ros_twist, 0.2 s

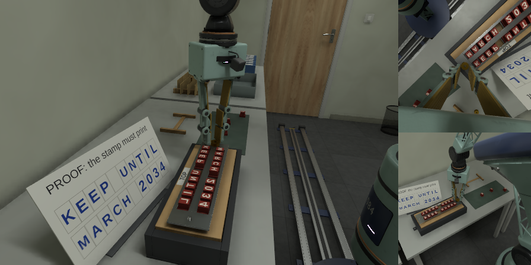R 600 8 109, 0 0 -100, 76 65 0, 28. Base. Camera 512 624 413, 18 -88 -43, -98 -21 3

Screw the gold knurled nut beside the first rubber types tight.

twist: {linear: {x: 0.012, y: 0.013, z: 0.003}, angular: {x: 0.01, y: 0.00, z: 1.54}}
gripper: {position: 0.028}
cmd_vel: {linear: {x: 0.000, y: 0.000}, angular: {z: 0.00}}
